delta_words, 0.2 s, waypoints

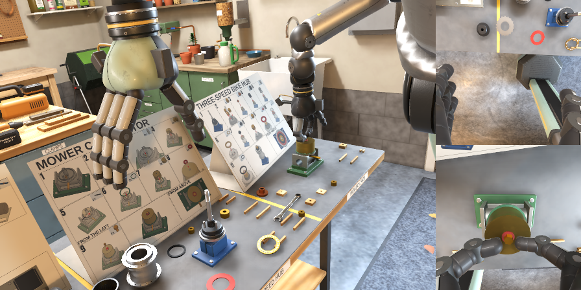R 230 432 1014, 4 100 5, 58 -6 81, 13, tips 0 -16 129, 23 103 129, 0 15 131, -23 102 129. L -100 176 425, 0 100 -1, 68 0 73, 126, tips 0 76 145, 23 -74 147, 0 -74 147, -23 -74 147. Base. Camera 535, -4 39 92, 99 11 0

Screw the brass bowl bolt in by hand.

R right 0 ccw 11 close 1t500500500i500500500m500500500r500500500 L up 1 B500500500
